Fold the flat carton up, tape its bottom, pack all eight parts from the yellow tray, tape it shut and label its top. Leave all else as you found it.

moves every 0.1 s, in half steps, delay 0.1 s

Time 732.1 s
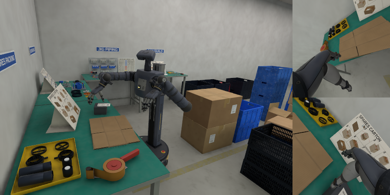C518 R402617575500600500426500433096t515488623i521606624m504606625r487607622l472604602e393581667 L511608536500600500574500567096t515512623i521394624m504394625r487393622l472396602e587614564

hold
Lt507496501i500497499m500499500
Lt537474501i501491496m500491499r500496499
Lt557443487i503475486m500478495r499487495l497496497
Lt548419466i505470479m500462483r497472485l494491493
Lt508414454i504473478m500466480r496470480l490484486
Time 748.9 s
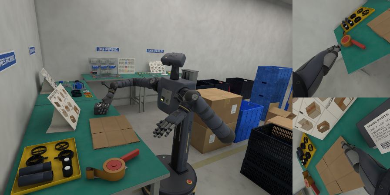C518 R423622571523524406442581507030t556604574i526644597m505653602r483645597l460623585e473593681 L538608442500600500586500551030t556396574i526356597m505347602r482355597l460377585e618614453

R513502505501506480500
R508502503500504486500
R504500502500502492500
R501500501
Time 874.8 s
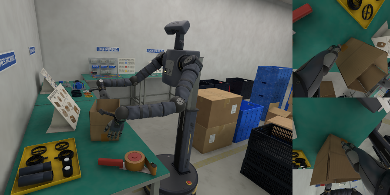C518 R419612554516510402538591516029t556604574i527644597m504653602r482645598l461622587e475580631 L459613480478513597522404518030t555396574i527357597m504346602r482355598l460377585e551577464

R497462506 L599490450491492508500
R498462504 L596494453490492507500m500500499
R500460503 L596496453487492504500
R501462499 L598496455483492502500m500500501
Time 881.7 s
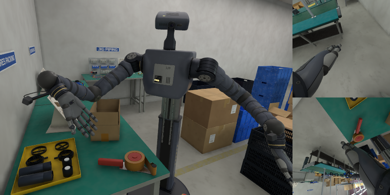C518 R447566383579510440517591537029t556604574i527644597m504653602r482645598l461621588e428569473 L640629389464593501438475574030t555396574i527357597m504347601r482355598l460377585e652569488

Rl499502497 B501500497
B500500491
B500500484
B499500478
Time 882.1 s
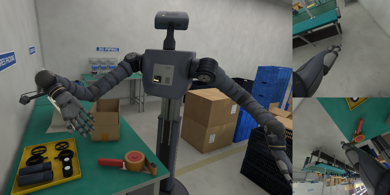C518 R446565383579510439517592537029t556604574i527644597m504653602r482645598l460621588e427569472 L639629387463593501438475575030t555396574i527357597m504347601r482355598l460377585e651569485

R496502498 L496500496 B500500472
B500500466
R498498504 B500500460
B500500455
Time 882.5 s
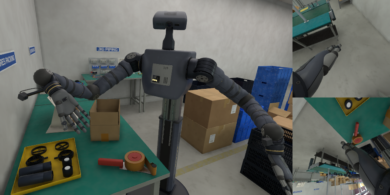C518 R435566391573510432520591535029t556604574i527644597m504653602r482645598l460621588e424569482 L628629378464593504445475580030t555396574i527357597m504347601r482355598l460377585e649569475

B500500450
B500500446
L497498500 B500500441
R499500501 B500500436
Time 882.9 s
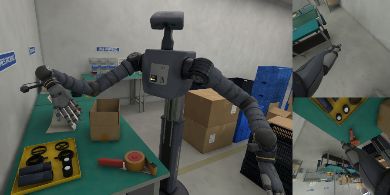C518 R418566408562510422525591532029t556604574i527644597m504653602r482645598l460621588e421569500 L607629366465593509458475587030t555396574i527357597m504347601r482355598l460377585e642569459

B500500432
B500500429
B500500426
L500500500 B500500423
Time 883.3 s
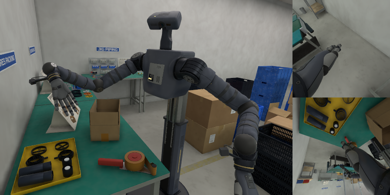C518 R400566436544510411531591526029t556604574i527644597m504653602r482645598l460621588e422569525 L575629355467593516477475594030t555396574i527357597m504347601r482355598l460377585e629569439

B500500421
B500500420
B500500418
R501500501 B500500417
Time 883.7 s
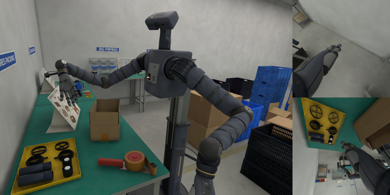C518 R386566472522510403537591518029t556604574i527644597m504653602r482645598l460621588e429569553 L537629351472593524500475597030t555396574i527357597m504347601r482355598l460377585e609569419

B500500417
B500500417
B500500417
B500500418
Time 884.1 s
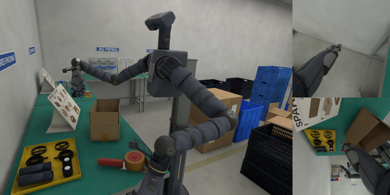C518 R381566512496510401540591508029t556604574i527644597m504653602r482645598l460621588e444569580 L496629357479593530525475594030t555396574i527357597m504347601r482355598l460377585e584569404

B500500421
B500500423
B500500425
B500500428
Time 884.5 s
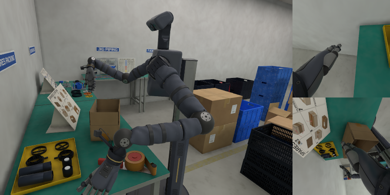C518 R387566551472510405541591498029t556604574i527644597m504653602r482645598l460621588e464569601 L460629372487593534547475585030t555396574i527357597m504347601r482355598l460377585e556569396

B500500432
B500500435
B500500439
B500500444
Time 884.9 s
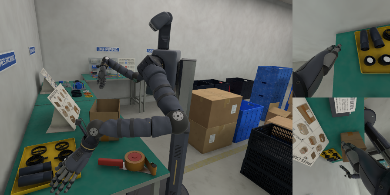C518 R399566583452510413539591489029t556604574i527644597m504653602r482645598l460621588e485569615 L432629393495593536564475573030t555396574i527357597m504347601r482355598l460377585e532569395

B500500449
R499498499 L501500499 B500500454
B500500460
L501500499 B500500466
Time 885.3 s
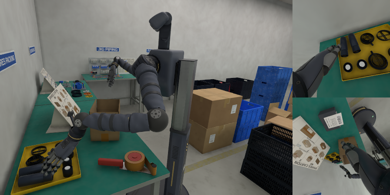C518 R411566602440510421537591483029t556604574i527644597m504653602r482645598l460621588e503569622 L416629409500593537574475562030t555396574i527357597m504347601r482355598l460377585e513569398

B500500471
R500500497 B500500477
B500500483
R499500499 L502500496 B500500489
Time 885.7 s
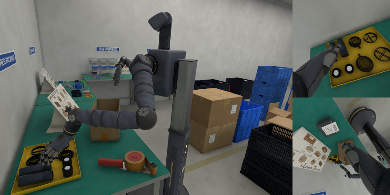C518 R422566616431510428535591479029t556604574i527644597m504653602r482645598l460621588e513569625 L406629423504593536580475554030t555396574i527357597m504347601r482355598l460377585e503569401

R499500499
hold
L500500500
hold
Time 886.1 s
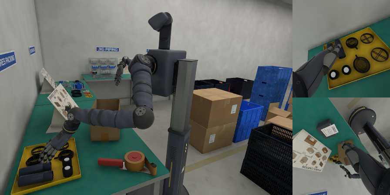C518 R424566618430510429534591479029t556604574i527644597m504653602r482645598l460621588e515569626 L405629426505593536582475552030t555396574i527357597m504347601r482355598l460377585e501569402

hold
hold
Lt509506504i499504505m500502503r500501500
Lt523530519i497514515m500511511r501503503l501501501
Lt516559537i496523520m500525518r503516514l503505506
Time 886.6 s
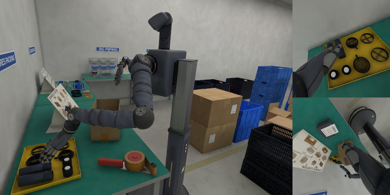C518 R424566618430510429535591479029t556604574i527644597m504653602r482645598l460621588e515569626 L405629425505593536581475552032t561400577i526359600m504348603r482356598l460377586e501569401

Lt483582544i496530520m500536517r504528520l506508509
Lt445584531i497523513m499531512r504529517l509514513
Lt446557512i498514506m499520505r502517508l508510509
Lt470530499r501511504
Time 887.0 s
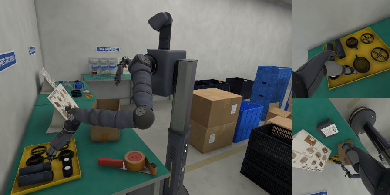C518 R424566618430510429535591479029t556604574i527644597m504653602r482645598l460621588e515569626 L405629425505593536581475552081t551482624i522389622m504384623r486383618l467386595e501569401

Lt489512497m500504501l502505503
Lt494505498
Ll501500500
Lt497500500
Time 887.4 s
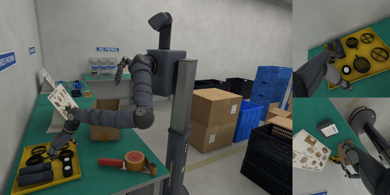C518 R424566618430510429535591479029t556604574i527644597m504653602r482645598l460621588e515569626 L405629425505593536581475552096t517512623i521395624m504393626r487393622l472398604e501569401

hold
hold
hold
L497510508500502500500t500497501i500506502m500503500r500503500l500503502
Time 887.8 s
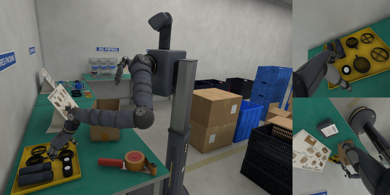C518 R424566618430510429535591479029t556604574i527644597m504653602r482645598l460621588e515569626 L405629425505593536581475552096t515512623i521395624m504394626r487393622l472398603e501569401

L494520514499502501500t500489502i500517502m500512500r500512500l500510505
L494514511t500489501i500515501
L498504504t500488500i500510499m500511499r500511500l500510504
Lt500491500m500511500r500511500l500504502
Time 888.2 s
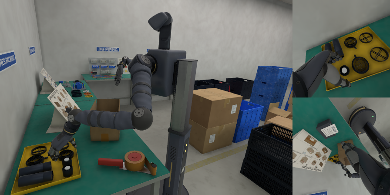C518 R424566618430510429535591479029t556604574i527644597m504653602r482645598l460621588e515569626 L404632427505593536582476552081t515503625i521410626m504404626r487404622l472406607e500571402

Lt499500500i500501500m500501500r500506500l500504501
Lt500488500i500509500m500503500r500504500
Lt500497500i500502501m500503500
hold
